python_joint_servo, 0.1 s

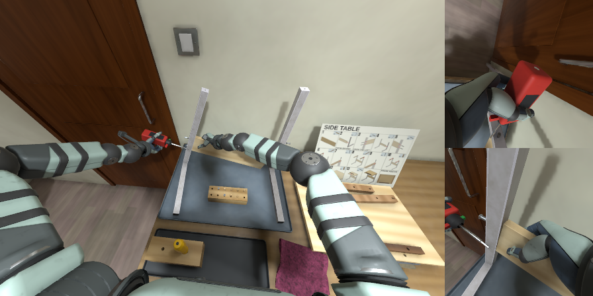R joints 88 2 73 60 19 3 -17, 621 167 165, -10 73 -68, 99 9 -5, 9, tips 14 28 105, 18 50 105, -1 50 105, -10 50 101. L joints 127 54 16 101 0 19 100, 624 363 199, 96 -29 0, -9 -29 95, 32, tips 10 -12 105, 22 -55 107, 3 -59 106, -10 -61 102. Torso joints 709. Base. Head 6 48. Camera 134 10 700, 67 6 -74, 10 -100 0
right.servo_j([1.532, 0.028, 1.272, 1.043, 0.337, 0.058, -0.290])
right.gripper.move(0.009)
right.move_thumb(0.014, 0.028, 0.105)
right.move_index(0.018, 0.050, 0.105)
right.move_middle(-0.001, 0.050, 0.105)
right.move_ring(-0.010, 0.050, 0.101)
left.servo_j([2.214, 0.939, 0.287, 1.771, -0.005, 0.338, 1.750])
left.gripper.move(0.032)
left.move_thumb(0.010, -0.012, 0.105)
left.move_index(0.022, -0.055, 0.107)
left.move_middle(0.003, -0.059, 0.106)
left.move_ring(-0.010, -0.061, 0.102)
torso.move(0.709)
base.move(0.000, 0.000, 0.000)
head.move(0.097, 0.835)

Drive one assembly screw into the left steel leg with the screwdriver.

right.servo_j([1.531, 0.026, 1.273, 1.043, 0.339, 0.063, -0.285])
right.gripper.move(0.000)
right.move_thumb(0.023, 0.075, 0.070)
right.move_index(0.016, 0.022, 0.090)
right.move_middle(0.004, 0.037, 0.099)
right.move_ring(-0.009, 0.044, 0.099)
left.servo_j([2.213, 0.936, 0.289, 1.772, -0.001, 0.342, 1.756])
left.gripper.move(0.018)
left.move_thumb(0.011, -0.029, 0.104)
left.move_index(0.019, -0.041, 0.104)
left.move_middle(0.003, -0.055, 0.105)
left.move_ring(-0.010, -0.053, 0.100)
